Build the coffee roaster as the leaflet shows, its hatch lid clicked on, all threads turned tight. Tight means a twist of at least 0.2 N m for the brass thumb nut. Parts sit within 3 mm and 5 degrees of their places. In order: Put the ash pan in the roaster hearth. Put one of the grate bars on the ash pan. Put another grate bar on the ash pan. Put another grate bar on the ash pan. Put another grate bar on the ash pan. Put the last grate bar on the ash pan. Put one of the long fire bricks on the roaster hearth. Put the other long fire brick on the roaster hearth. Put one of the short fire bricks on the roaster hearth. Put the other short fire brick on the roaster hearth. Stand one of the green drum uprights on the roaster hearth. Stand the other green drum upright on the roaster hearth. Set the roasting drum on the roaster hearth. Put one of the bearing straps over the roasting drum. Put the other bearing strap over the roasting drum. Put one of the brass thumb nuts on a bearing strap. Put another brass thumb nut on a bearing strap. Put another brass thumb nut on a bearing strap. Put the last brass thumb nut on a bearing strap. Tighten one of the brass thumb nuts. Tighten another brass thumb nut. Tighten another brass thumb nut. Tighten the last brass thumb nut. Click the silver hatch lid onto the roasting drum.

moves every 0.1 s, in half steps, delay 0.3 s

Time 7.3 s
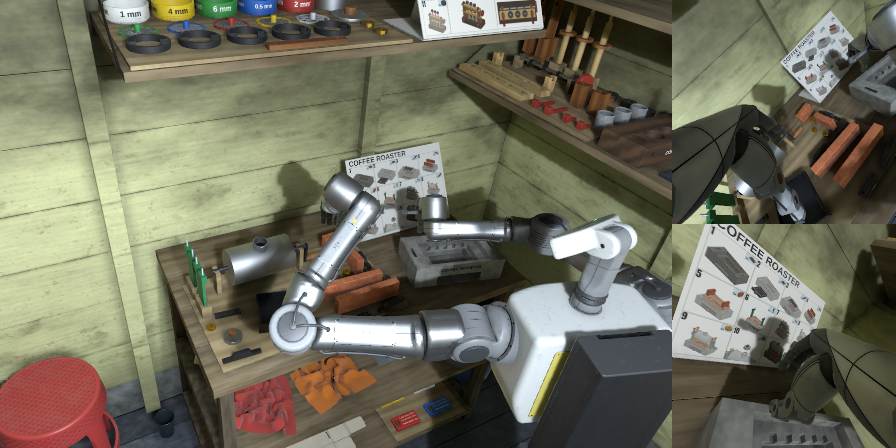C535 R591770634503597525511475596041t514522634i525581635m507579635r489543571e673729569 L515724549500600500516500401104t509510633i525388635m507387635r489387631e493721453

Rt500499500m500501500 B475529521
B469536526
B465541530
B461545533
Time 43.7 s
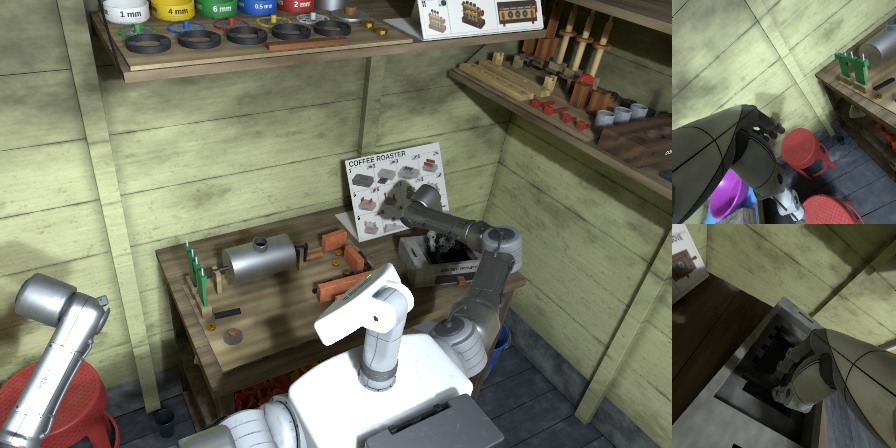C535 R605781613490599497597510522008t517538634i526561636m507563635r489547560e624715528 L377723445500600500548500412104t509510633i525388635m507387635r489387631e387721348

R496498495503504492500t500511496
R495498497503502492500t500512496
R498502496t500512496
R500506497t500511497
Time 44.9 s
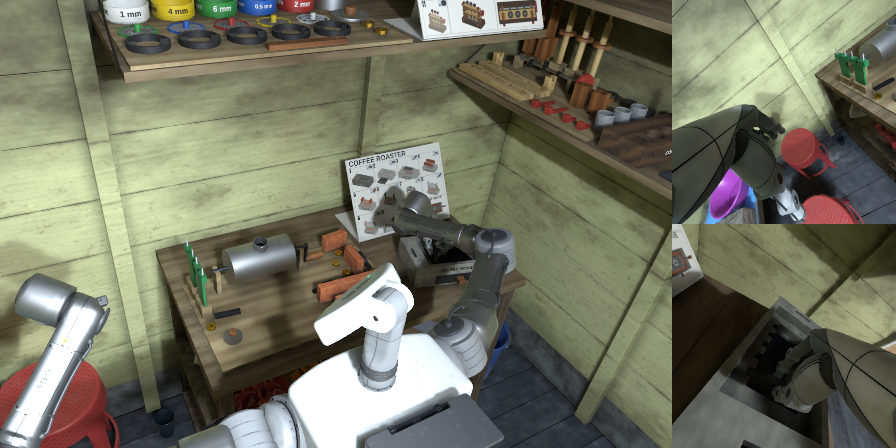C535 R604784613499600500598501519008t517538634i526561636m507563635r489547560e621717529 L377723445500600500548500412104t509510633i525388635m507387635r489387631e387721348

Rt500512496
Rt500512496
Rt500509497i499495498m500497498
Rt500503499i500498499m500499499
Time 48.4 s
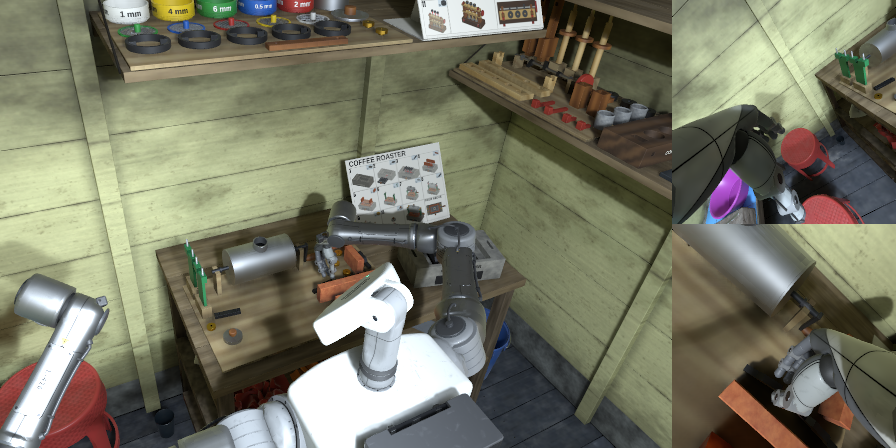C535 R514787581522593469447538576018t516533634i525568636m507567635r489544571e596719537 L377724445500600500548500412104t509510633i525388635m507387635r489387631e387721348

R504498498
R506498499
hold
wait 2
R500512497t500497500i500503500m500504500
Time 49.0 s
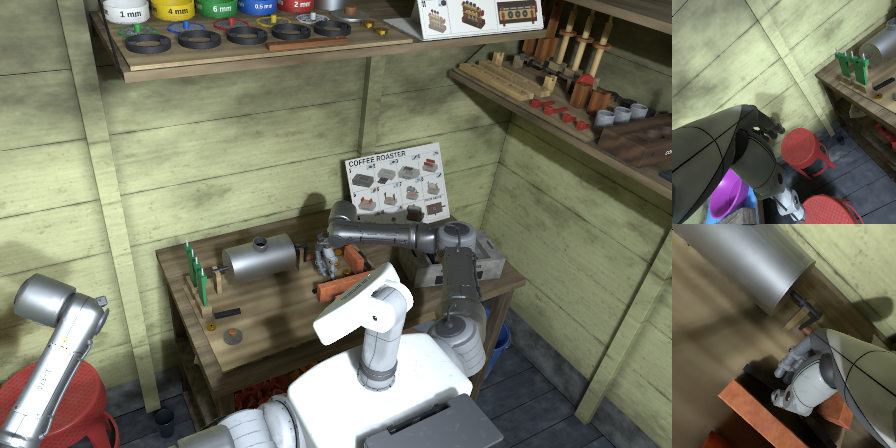C535 R514787581521593469447538576018t516533634i525568636m507567635r489544571e597719537 L377723445500600500548500412104t509510633i525388635m507387635r489387631e387721348

R495526494
R496532495
R500530497
R503524500
R503516500
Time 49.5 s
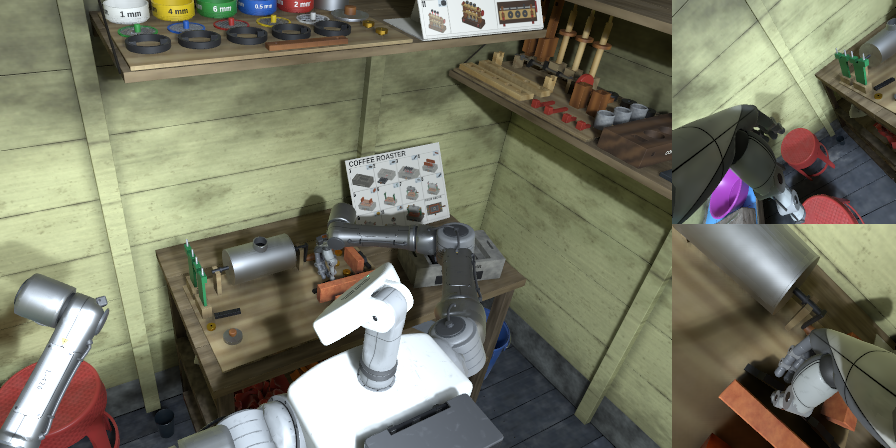C535 R513791580521593469447538576023t515531634i525570636m507570635r489544571e596722537 L377723445500600500548500412104t509510633i525388635m507387635r489387631e387721348

hold
hold
hold
Rt501504500i500496500m500497500
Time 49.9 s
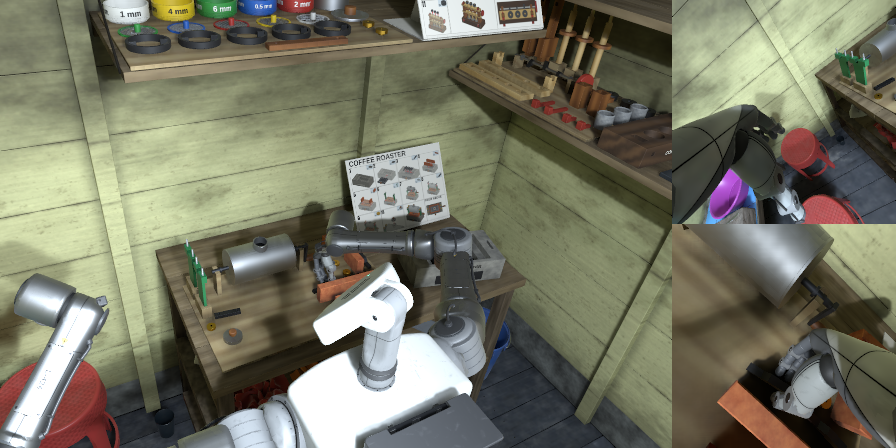C535 R513796580522593469447538576024t515530634i525571636m507571635r489544571e595724537 L377723445500600500548500412104t509510633i525388635m507387635r489387631e387721348

Rt501505500i500494500m500495500
Rt501505500i500494500
Rt501504500i500494500m500495500
Rt501504500i500494500m500495500
Rt500499500i500498499m500495500
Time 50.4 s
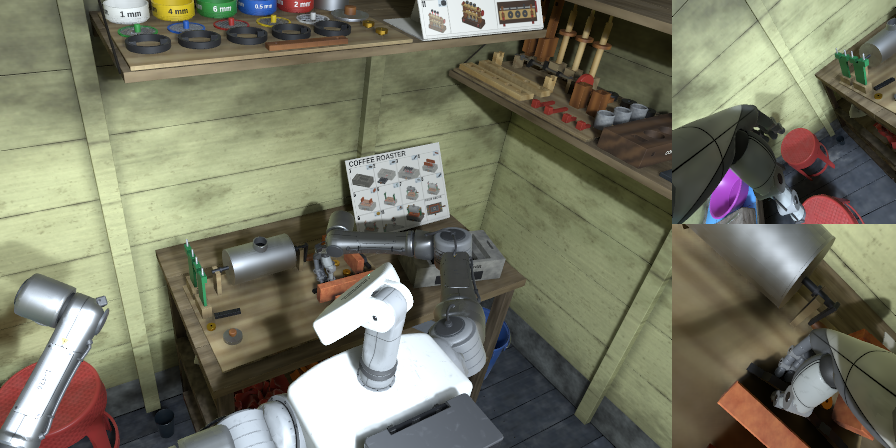C535 R513796580521593469447538576017t516534634i525566636m507568635r489544571e595724537 L377723445500600500548500412104t509510633i525388635m507387635r489387631e387721348

Rm500495500
Rt500504499i500496499m500499499
Rt501510498i499494499m500499499r500500498
Rt502515496i499493498m500498498r500500497
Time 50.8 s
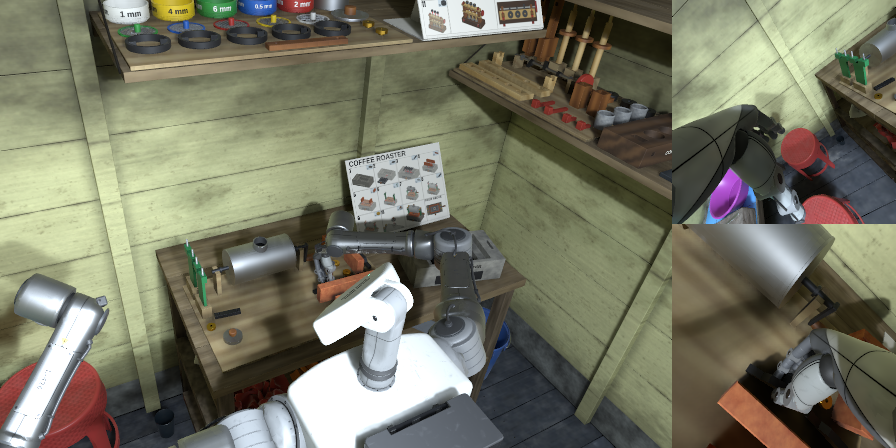C535 R513795580521593469447538576012t516535635i526563636m507563636r489544571e595724537 L377723445500600500548500412104t509510633i525388635m507387635r489387631e387721348

R504482498t501513496i499493498m500496498r500500497
R504452498t501512497i499492498r500500497
R509418501502504501500t501510497i498491497m499495498r500500497e506456502
R518390505502508501500t501510497r500500497e516440499
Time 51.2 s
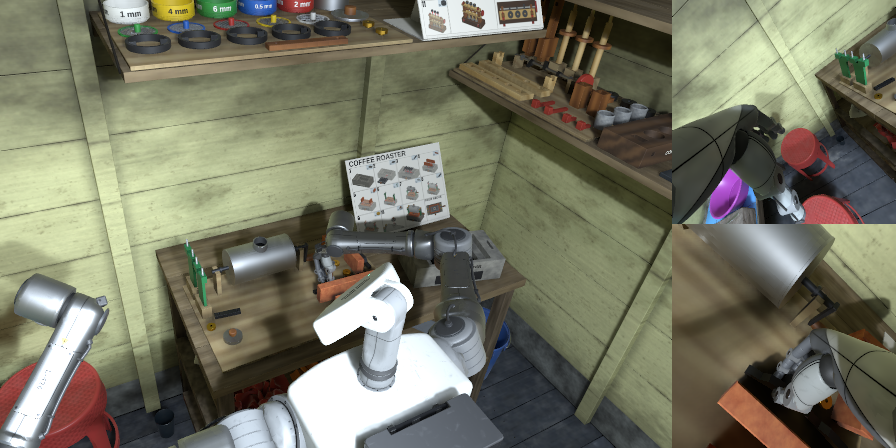C535 R513795580522593469447538576008t516537634i526561636m507563635r489544569e596724537 L377723445500600500548500412104t509510633i525388635m507387635r489387631e387721348

R535380510502518501500t501510497r500500497e526440494
R556386517502530501500t501511497i498492497m500495498r500501497e537446489
R579406526503542502500e547452484
R601428534506552502500t501511497m500496498r500501497e563458476
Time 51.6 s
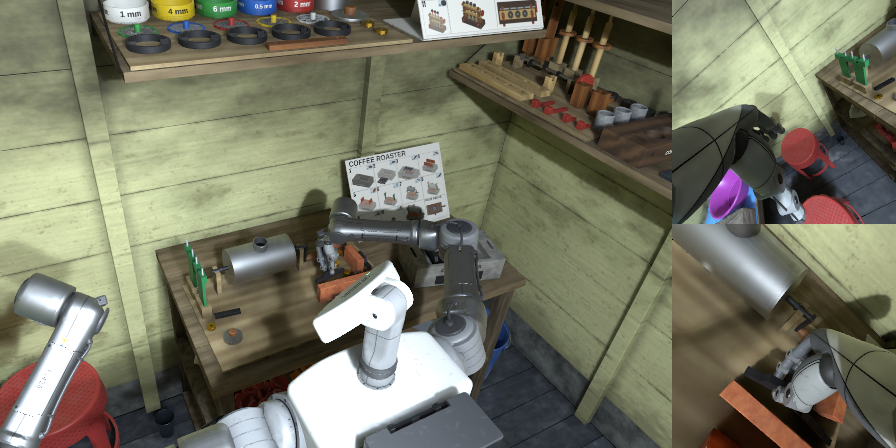C535 R515780581520593470449536578008t516537634i526561636m506562635r489544566e599715537 L377723445500600500548500412104t509510633i525388635m507387635r489387631e387721348

R616456537506560502500t501511497
R623478540507566500500t501511496r500501498
R623500540508566499500t501511496
R622516539508566499500t501511497r500501499
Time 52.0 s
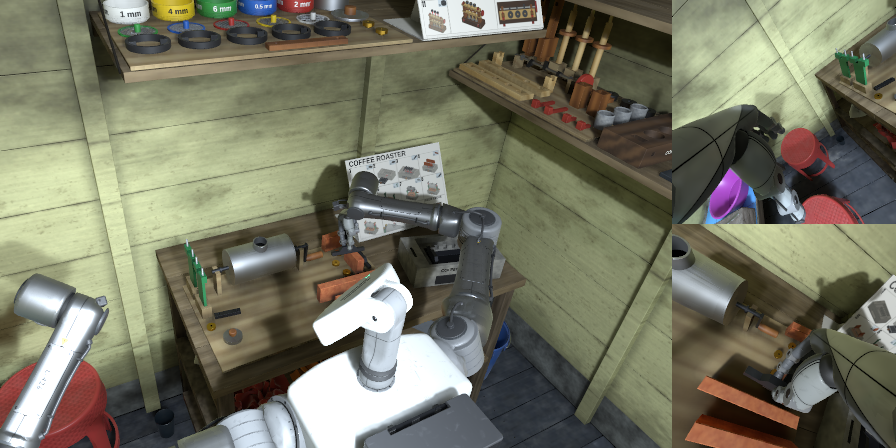C535 R534759587507595469480532593008t516537634i526561636m507562635r489545562e615703531 L377723445500600500548500412104t509510633i525388635m507387635r489387631e387721348

R622524539508566499500t501511497
R620530537508566496500t501511497e528504485
R619532536506564495500t501511497e521504488
R617532535507564493500t501511497e511508495
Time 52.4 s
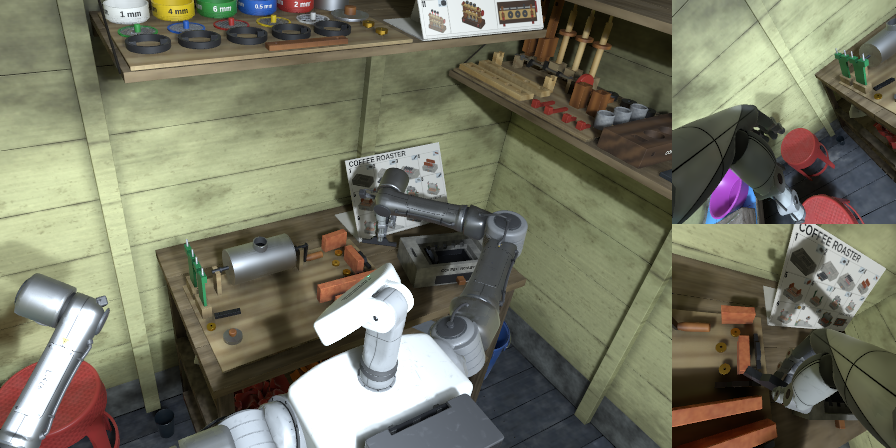C535 R559760596492596474528527592008t516537634i526561636m507562635r489546561e627703525 L377723445500600500548500412104t509510633i525388635m507387635r489387631e387721348

R617534535507564493500t501511497
R619534536506566492500t501511497
R614536536504564491500t501511497
R604540533503558492500t501511497
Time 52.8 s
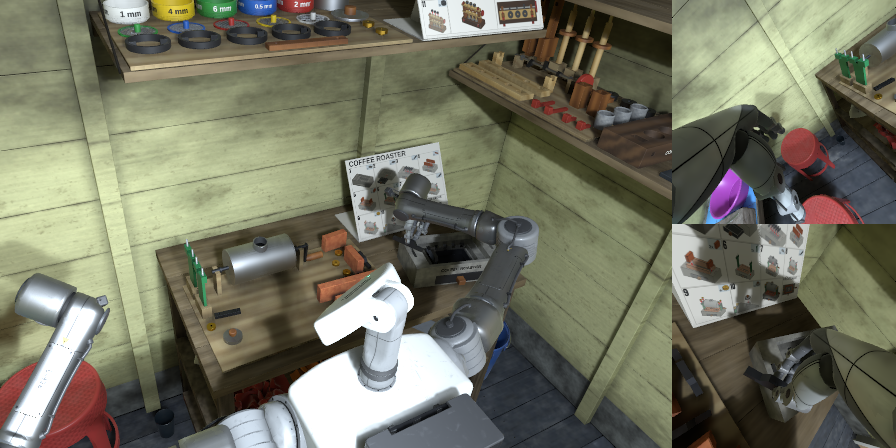C535 R585767605485598485569521569008t516537634i526561636m507562635r489546560e631705523 L377723445500600500548500412104t509510633i525388635m507387635r489387631e387721348

R579542526503544492500t500511497
R549544514502528494500t500511497
R521534505502514497500t500511497i498491497
R506514499t500511497
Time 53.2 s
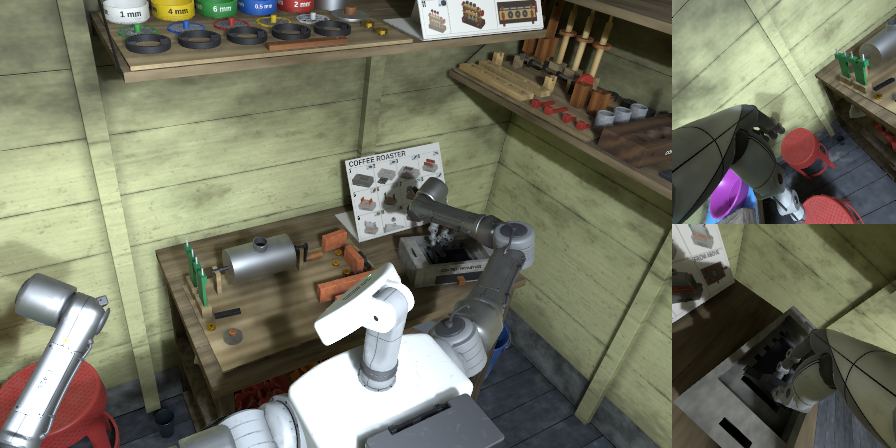C535 R609775613485599495593516532008t516537634i526561636m507562635r489546560e628711526 L377723445500600500548500412104t509510633i525388635m507387635r489387631e387721348

Rt500511497
Rt500511497
R500498497t500511497m500497499
Rt500511497
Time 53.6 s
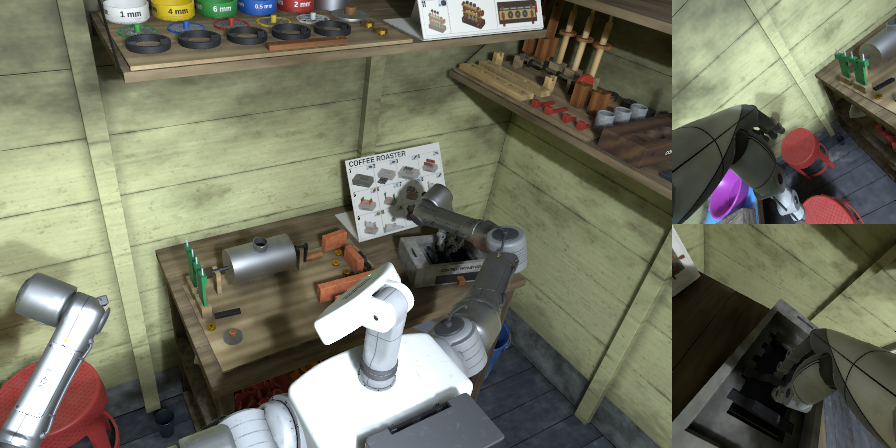C535 R613781615486599497596514523008t516537635i526560636m507562635r489546560e626713526 L377723445500600500548500412104t509510633i525388635m507387635r489387631e387721348

Rt500511497
R498498496t500511496
Rt500511496
R500496497t500511496
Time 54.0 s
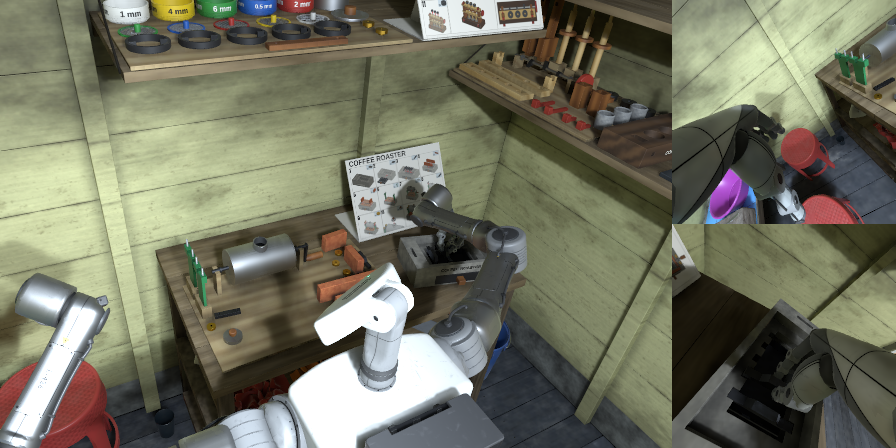C535 R613781615486599497596514523008t516537635i526560636m507562635r489546560e626713526 L377723445500600500548500412104t509510633i525388635m507387635r489387631e387721348

Rt500511497
Rt500511497
Rt500510497
R500498497502502497500t500511497
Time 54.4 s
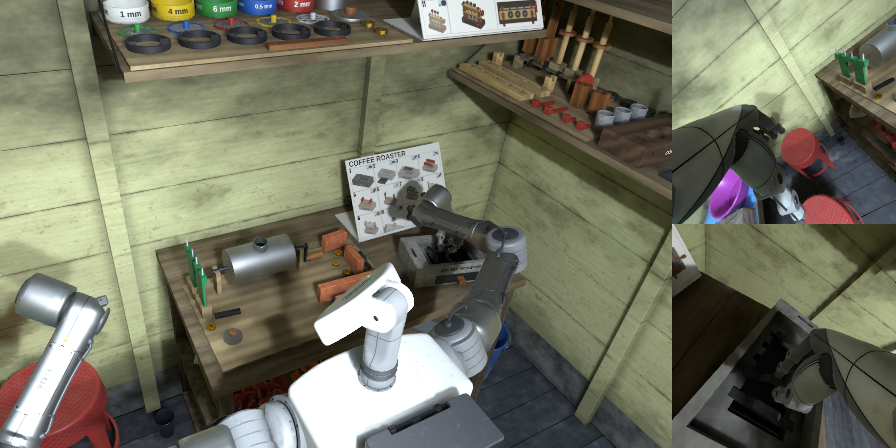C535 R613781615486599497596514523008t516537634i526560636m507562635r489546560e626713526 L377723445500600500548500412104t509510633i525388635m507387635r489387631e387721348

R498498496505502493500t500511497
R498498496504504491500t500511497
R498498496504504491500t500511497
R497498498504504491500t500511497
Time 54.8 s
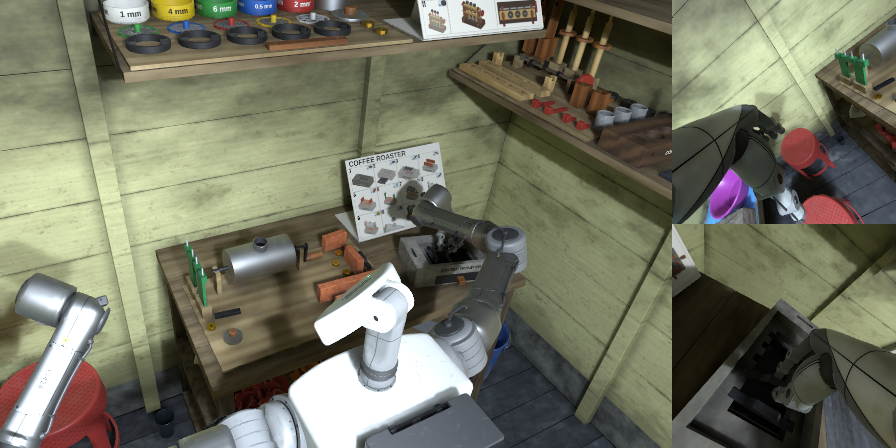C535 R613782615487599497597513523008t516537634i526560636m507562635r489546560e626714526 L377723445500600500548500412104t509510633i525388635m507387635r489387631e387721348

R500498497503504492500t500511497
R500502497503502495500t500511497
R500506497t500511497e492502504
R501508496t500510497e491500506
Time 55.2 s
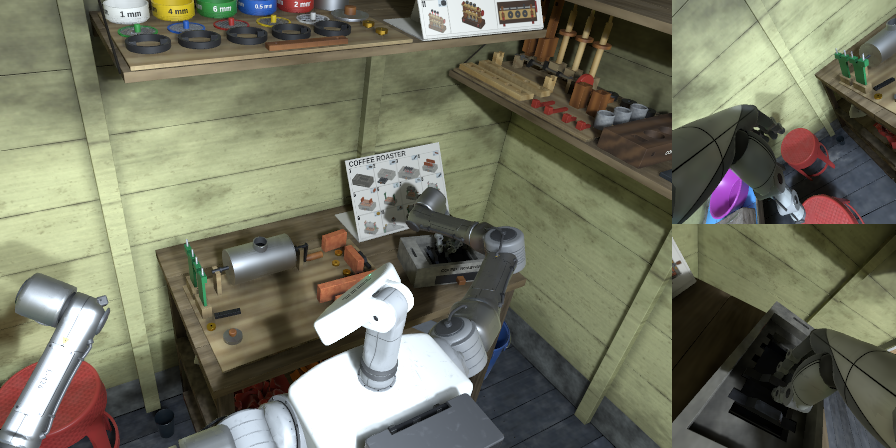C535 R612782615495600501598505520008t516537634i526560636m507562635r489546560e625714527 L377723445500600500548500412104t509510633i525388635m507387635r489387631e387721348

R501508498t500511497
R501508498t500511497
R500510497t500511497
R501498498t500511496
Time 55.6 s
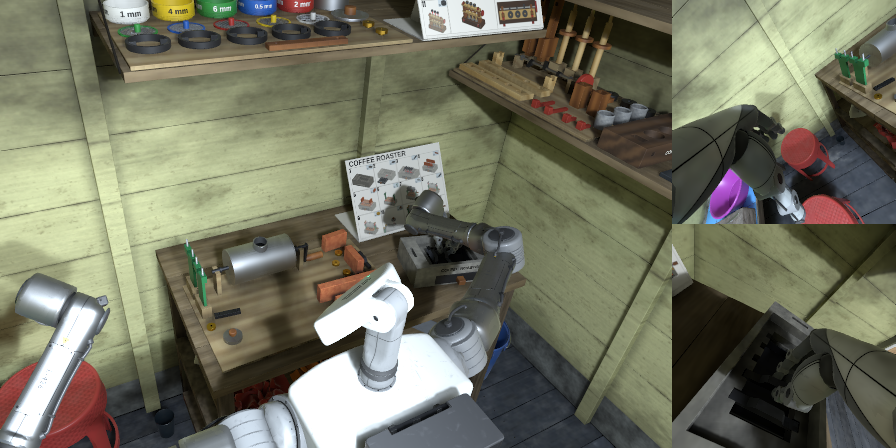C535 R612784614497600502598503519008t516537635i526560636m507562635r489546560e625714527 L377723445500600500548500412104t509510633i525388635m507387635r489387631e387721348

R501496498t500511497
Rt500511497
Rt500511497
Rt500511497
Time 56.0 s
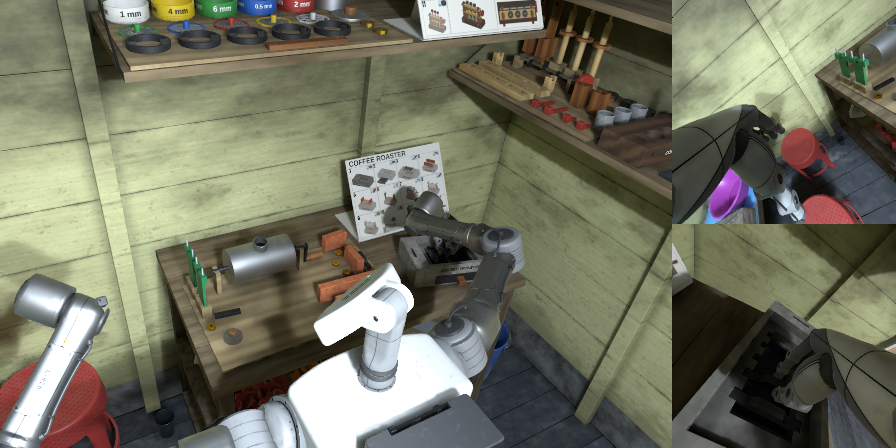C535 R612784615497600502598503519008t516537635i526560636m507562635r489546560e625715527 L377723445500600500548500412104t509510633i525388635m507387635r489387631e387721348

Rt500511497
Rt500511497
R500492497t500511497
R500486497t500511497
R501484498t500511496
R501484498t500511496
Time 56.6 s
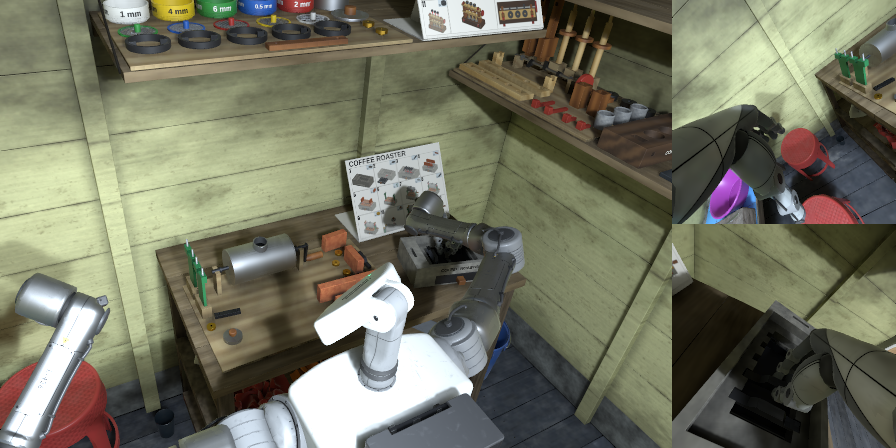C535 R612784615497600502598503519008t516537635i526560636m507562635r489546560e625714527 L377723445500600500548500412104t509510633i525388635m507387635r489387631e387721348

Rt500511496
Rt500511497
Rt499511497m500498499
Rt499511497
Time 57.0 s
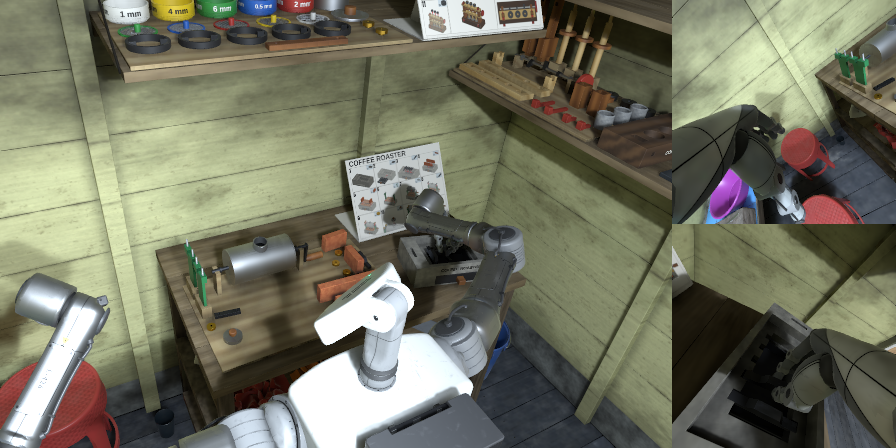C535 R612781615497600502598503519008t516537634i526560636m507562635r489546560e625713527 L377723445500600500548500412104t509510633i525388635m507387635r489387631e387721348

Rt499511497
R501496496504502501500t499511497
R499496494507504500500t499511497
R499498494509504501500t499511497
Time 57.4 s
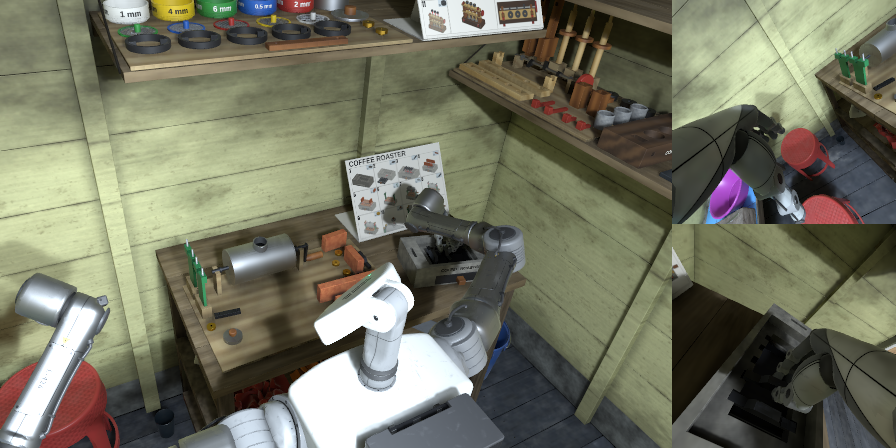C535 R612781615497600502598503519008t516537634i526560636m507562635r489546560e625713527 L377723445500600500548500412104t509510633i525388635m507387635r489387631e387721348

R498498496509504501500t499511497m500497499
R498498496509504501500t499510497
R501500496509504501500t499510497
R501502496t499510497
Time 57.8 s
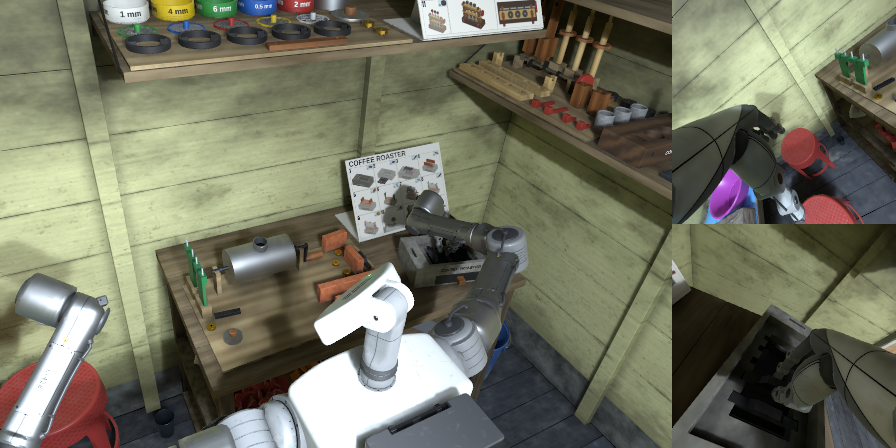C535 R612782614496600508599503517008t516537634i526560636m507563635r489546560e627713526 L377723445500600500548500412104t509510633i525388635m507387635r489387631e387721348

R502504497t499511497
R501506498t499511497
R501508498t499510497
R500508497t499511497
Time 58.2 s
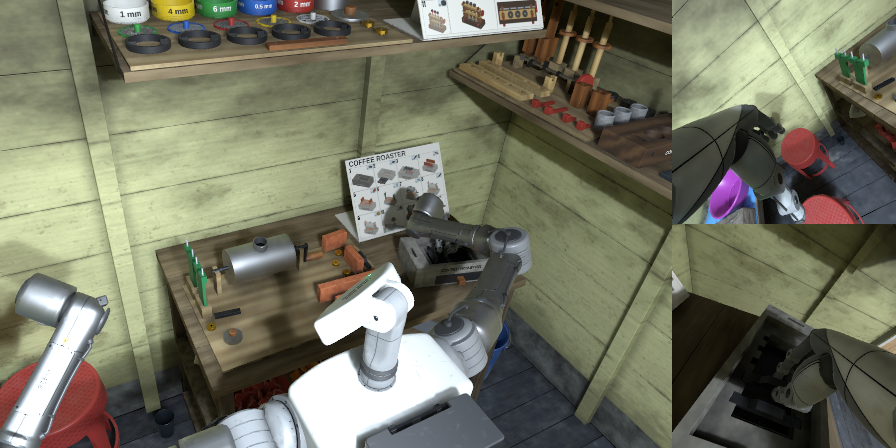C535 R612782614496599512599502515008t516537635i526560636m507563635r489546560e629713525 L377723445500600500548500412104t509510633i525388635m507387635r489387631e387721348

R500506497t499511497
R500506497t499511497
R501506498t499511497
Rt499510497
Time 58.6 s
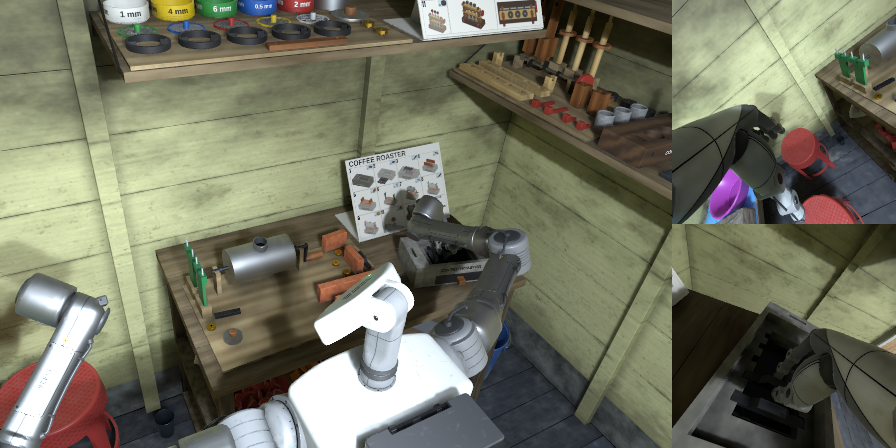C535 R612785614496599512599502515008t516537635i526560636m507562635r489546560e628714525 L377723445500600500548500412104t509510633i525388635m507387635r489387631e387721348

Rt499510497
Rt499510497
Rt499510497
R500500497t499508497i499494497m500498499
R500498497t500503499i500498499m500499500
Rt500499500i500501500m500501500
R501494498
R501490498t500499500i499501500m500501500
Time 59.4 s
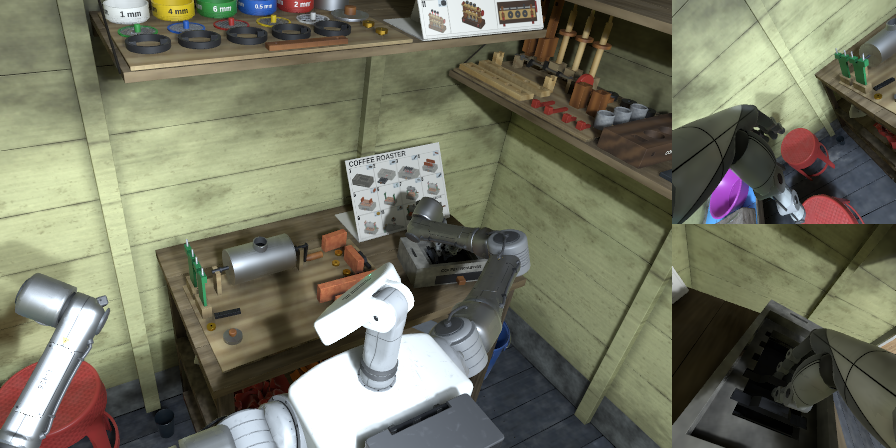C535 R612786614496599512599502515008t516537634i526560636m507562635r489546560e628715526 L377723445500600500548500412104t509510633i525388635m507387635r489387631e387721348

R500470497t500499500m500501500
R494450498t500497500i500503500m500503500
R463440501498494506500t499496500i500507500m500505500r500499503
R429446504495488511500t500498500m500503500r500499506e469476517
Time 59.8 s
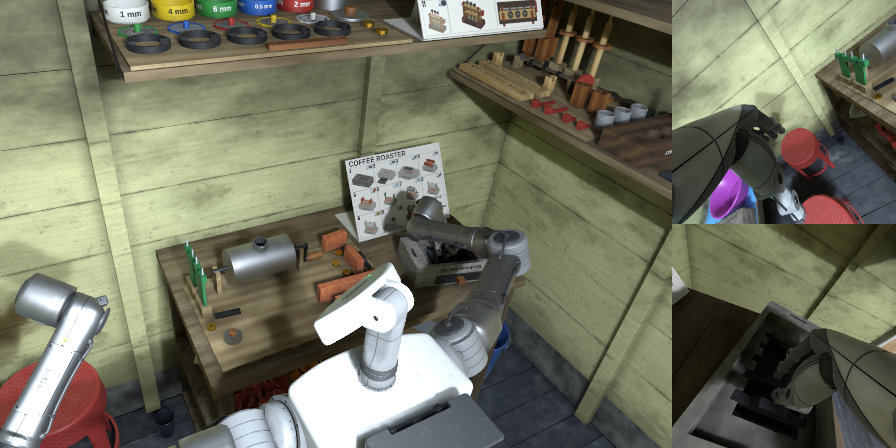C535 R612783614496599512599502515012t516535635i525562636m507564636r489546560e628714525 L377723445500600500548500412104t509510633i525388635m507387635r489387631e387721348

R406466505491484513500i500504500r500499506e458488522
R395484507490482515500t500501500r500499506e450506526
R392500508490482515500r500499505e441508529
R393508506490482515500r500499504
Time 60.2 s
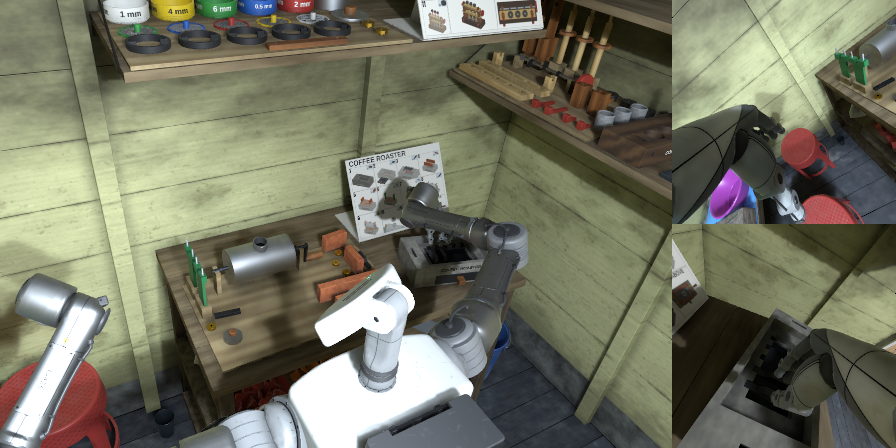C535 R601773615490599509598508521020t515532635i525568636m507568636r489545564e626710526 L378723445500600500548500412104t509510633i525388635m507387635r489387631e387721348

R391508507490482515500
R391510507490482515500
R393514506488480514500
R396520506488482514500
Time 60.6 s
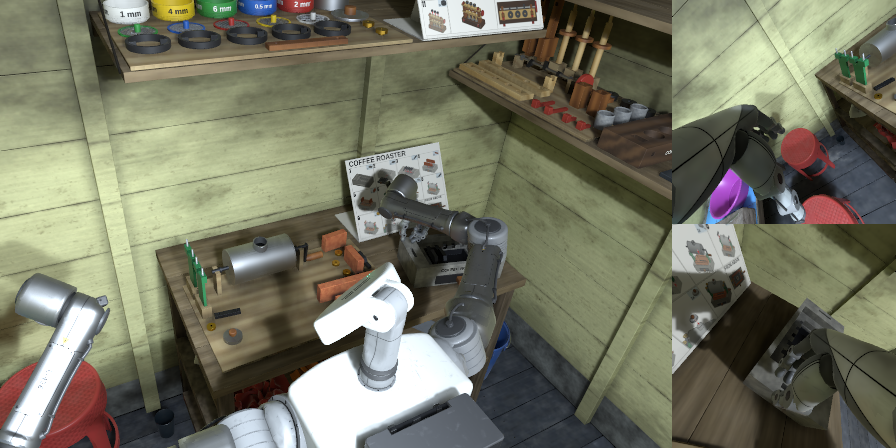C535 R574774617477597498591522534019t516533635i525568636m507568636r489544571e611712533 L377723445500600500548500412104t509510633i525388635m507387635r489387631e387721348

R408530506490484510500
R423538505491486509500
R452540503495492507500
R476538500499496504500
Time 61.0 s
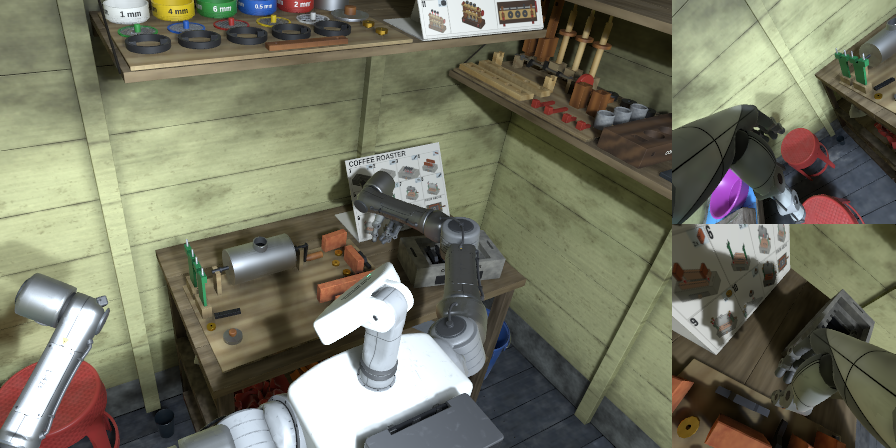C535 R551779618470594485584534543019t516533635i525568636m507568636r489544571e594717538 L377723445500600500548500412104t509510633i525388635m507387635r489387631e387721348

R494524498
hold
hold
R501498498500500500500
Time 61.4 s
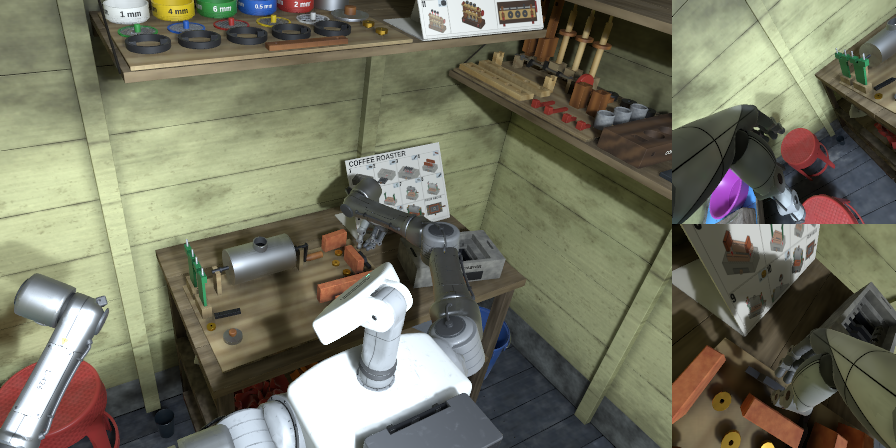C535 R543787618467593481580538546019t516533635i525568636m507568636r489544571e586722539 L377723445500600500548500412104t509510633i525388635m507387635r489387631e387721348

R501498498
hold
hold
hold
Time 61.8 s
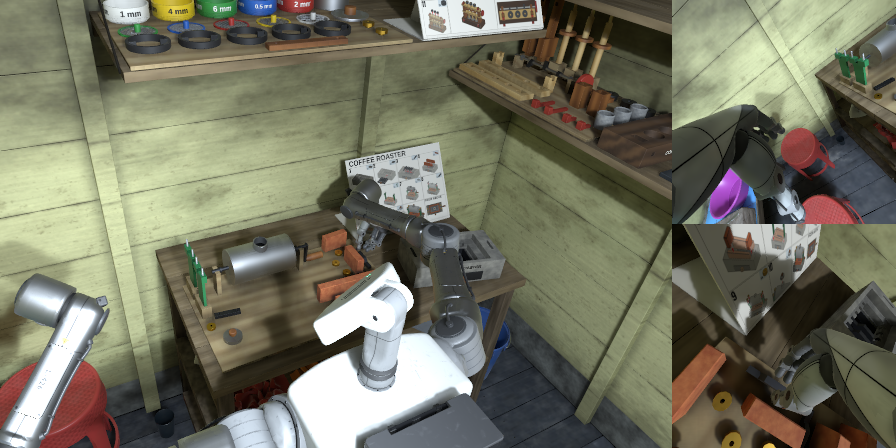C535 R543787618467593481580538546019t516533635i525568636m507568636r489544571e586722539 L377723445500600500548500412104t509510633i525388635m507387635r489387631e387721348

R504498498
R506496499
hold
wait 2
R501514496m500501500e489502502
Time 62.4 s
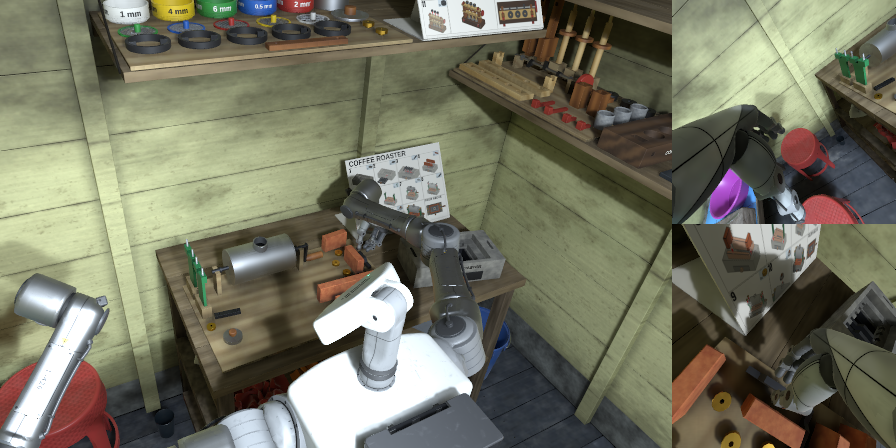C535 R543786618467593481580538546019t516533635i525568636m507568636r489544571e586722539 L377723445500600500548500412104t509510633i525388635m507387635r489387631e387721348

R499528494
R500534497
R501532498
R502524497
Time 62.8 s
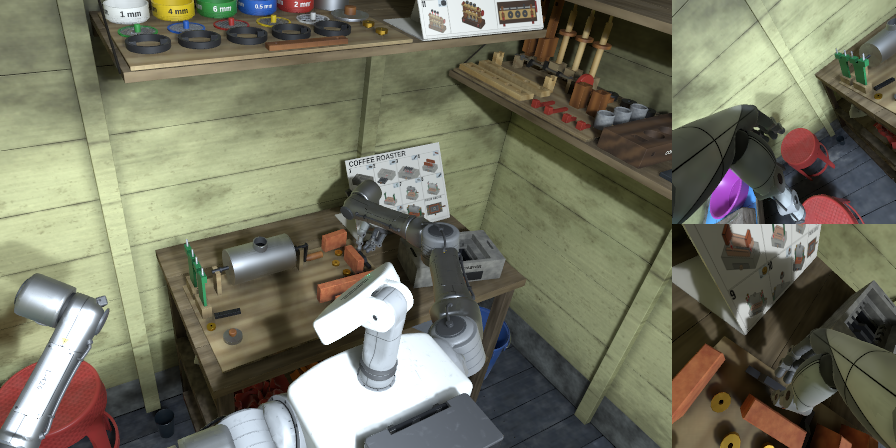C535 R543789618468593481580538546019t516533635i525568636m507568636r489544571e586722539 L377723445500600500548500412104t509510633i525388635m507387635r489387631e387721348

R502516497
R502508497
hold
hold
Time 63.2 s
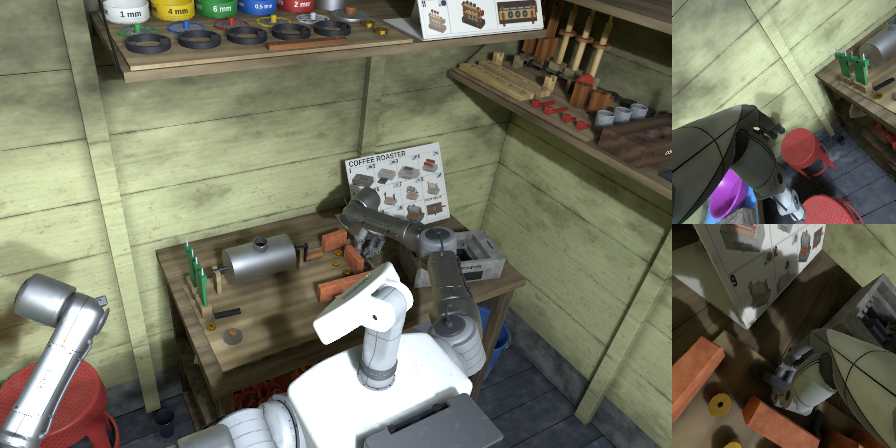C535 R543795618467593481580538546020t516533635i525568636m507569636r489544571e585726538 L377723445500600500548500412104t509510633i525388635m507387635r489387631e387721348

hold
Rt501505500i500495500m500496500
Rt501506500i500494500m500494500
Rt501506500i500494500
Rt500501499i500498499m500494499
Rt501505499i500497499m499498499
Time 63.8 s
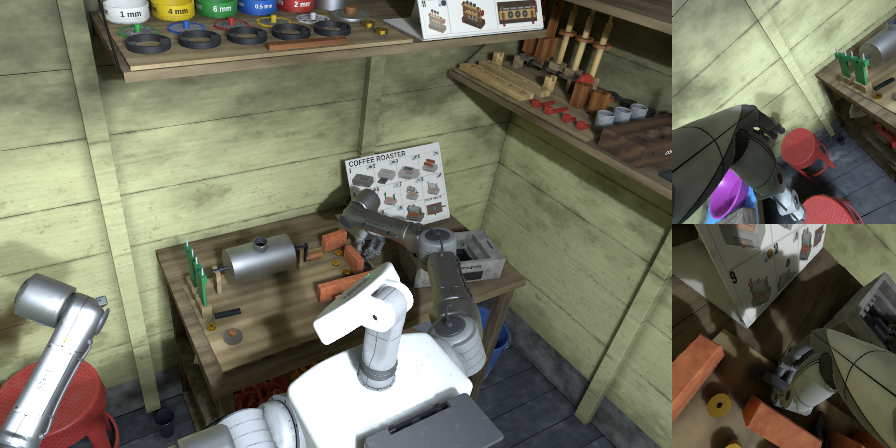C535 R543796618467593481580538546015t516535635i525566636m507567636r489544571e585726538 L377723445500600500548500412104t509510633i525388635m507387635r489387631e387721348

Rt501509497i499495498m499497498r500500498
Rt501514496i499494498m499496497r500500497
Rt501513496r500500497
R503482500t501511497i499494498m500495498r500500497
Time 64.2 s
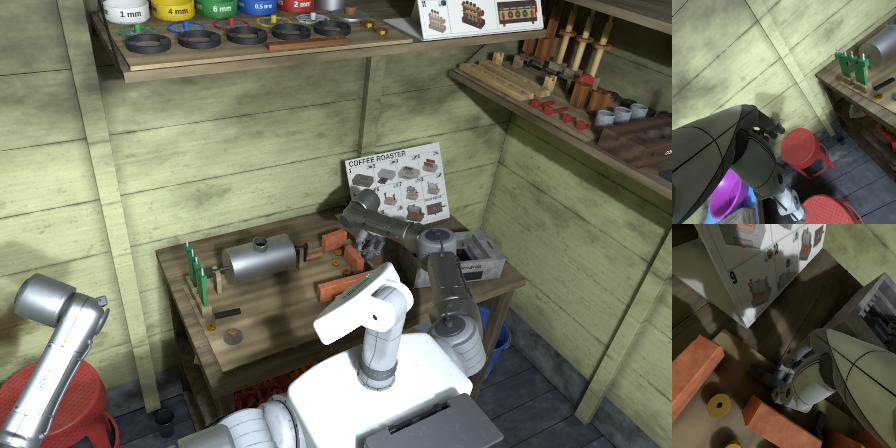C535 R543796618467593481580538546011t516536635i526563636m507563636r489544571e585726538 L377723445500600500548500412104t509510633i525388635m507387635r489387631e387721348

R504452498t501511497i499493498r500500497
R524424497501502498500t500510497r500500497
R557410496502506497500t500510497r500500497
R586416496503510495500t500510497r500501497
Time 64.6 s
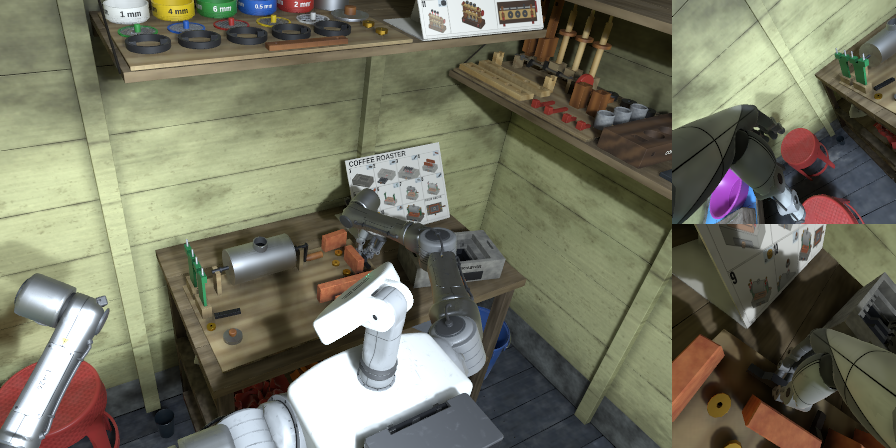C535 R543793618468593481580538546008t517539634i526563636m507563635r489544567e586724538 L377723445500600500548500412104t509510633i525388635m507387635r489387631e387721348

R608436495504512491500t500510497r500501497e568460486
R621460494502512490500t500510497e567466484
R625474495504512491500t500510497r500501498
R625482495504512491500t500510497
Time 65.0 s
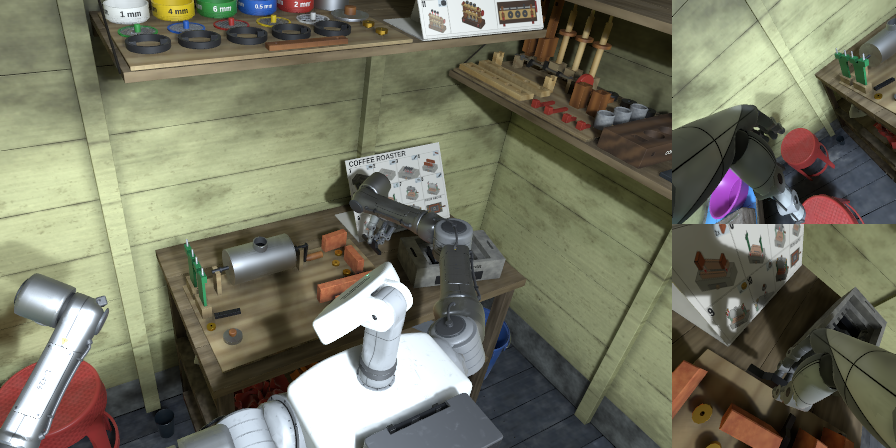C535 R554778618469594485583534543008t517539634i526563636m507563635r489544564e596717537 L377723445500600500548500412104t509510633i525388635m507387635r489387631e387721348

R627486493504514488500t500510497r499501499
R627490493504514488500t500510497r499501499
R625496495502514490500t500510497
R620506496502512490500t500510497
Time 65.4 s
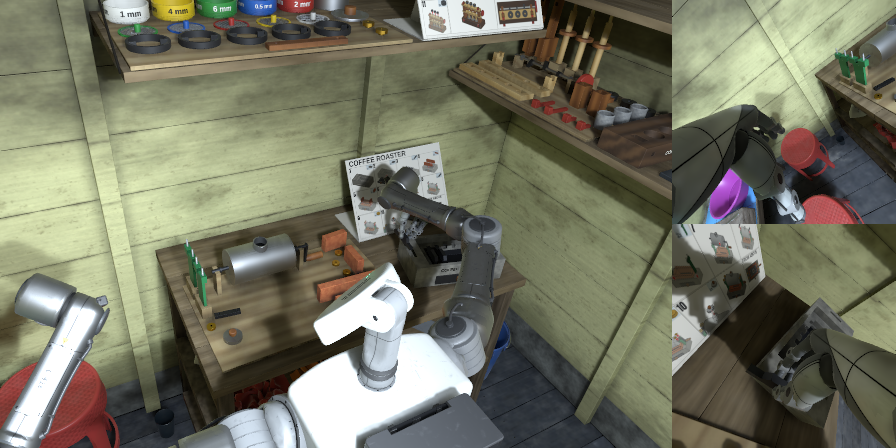C535 R584771617476597491590525535008t517539634i526563636m507563635r489546561e616710531 L377723445500600500548500412104t509510633i525388635m507387635r489387631e387721348

R610524496502512490500t500510497e530504482
R581538496503508492500t500510497
R544546496502504494500t500510497
R517536497t500510497
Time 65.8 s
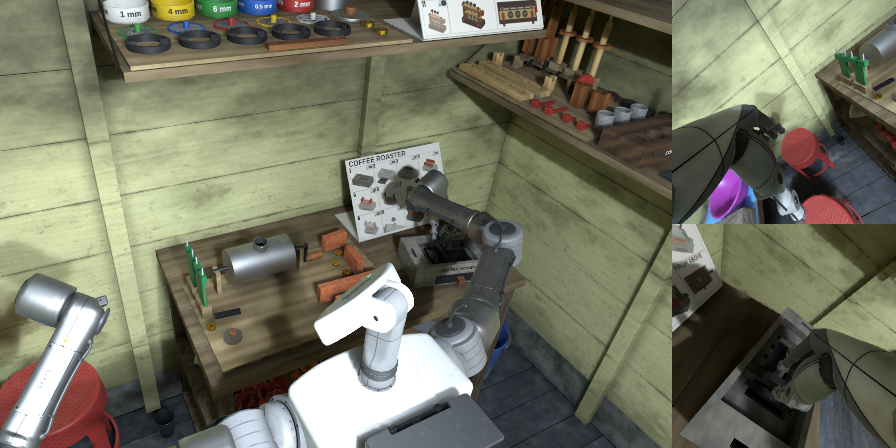C535 R611772617483598495595517527008t517539634i526563636m507563635r488546560e626710527 L377723445500600500548500412104t509510633i525388635m507387635r489387631e387721348

R502516497t500510497
Rt500510497
Rt500510497
Rt499510497
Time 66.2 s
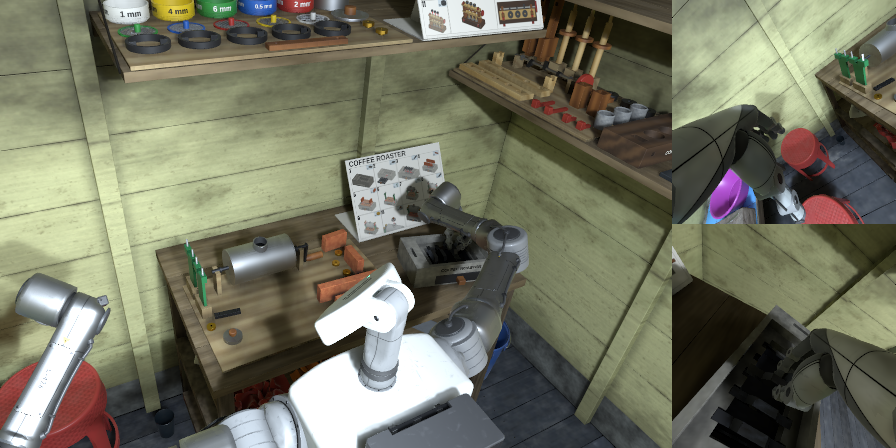C535 R620781617486599496596514524008t517539634i526563636m507563635r488546560e627713526 L377723445500600500548500412104t509510633i525388635m507387635r489387631e387721348

Rt499510497
Rt499510497
R497498498t499510497
Rt499510497
R498496499t499510497
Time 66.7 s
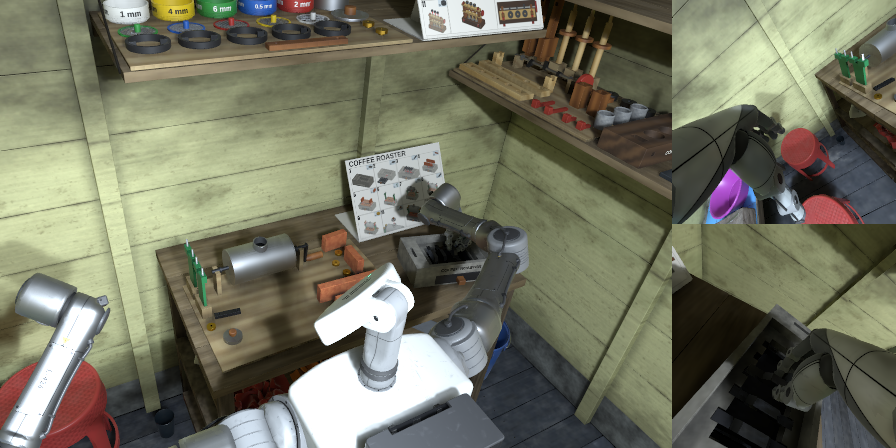C535 R620781616487599496596514524008t517539634i526563636m507563635r488546560e627713526 L377723445500600500548500412104t509510633i525388635m507387635r489387631e387721348

Rt499510497
R500496497t499510497
Rt499510497
R500498497500502497500t499510497
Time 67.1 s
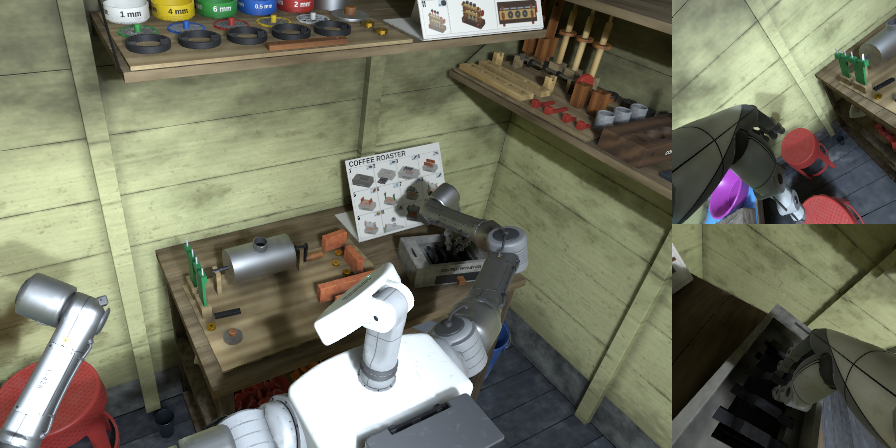C535 R619781617487599496596514524008t517539634i526563636m507563635r488546560e627713526 L377723445500600500548500412104t509510633i525388635m507387635r489387631e387721348

R500498497501504496500t499510497
R498498499499504494500t499510497
R500500500499504494500t499510497
R501502498501502496500t499510497
R500506497t499510497
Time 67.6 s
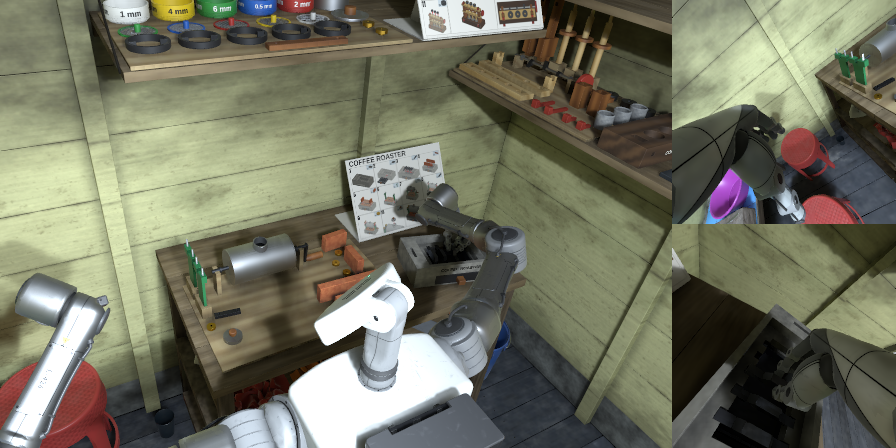C535 R619781617489599496597511522008t517539634i526563636m507563635r488546560e625714527 L377723445500600500548500412104t509510633i525388635m507387635r489387631e387721348

R500508497t499510497
R500508497t499510497
R501508498t499510497
R500508497t499510497
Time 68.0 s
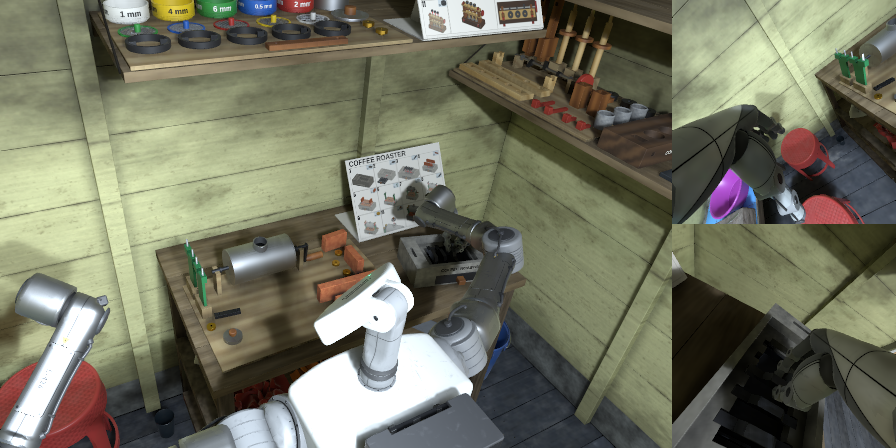C535 R619783617491600496597509521008t517539634i526563636m507563635r488546560e625715528 L377723445500600500548500412104t509510633i525388635m507387635r489387631e387721348

R500508497t499510497
R501506496t499510497
Rt499510497
R501498498t498510497
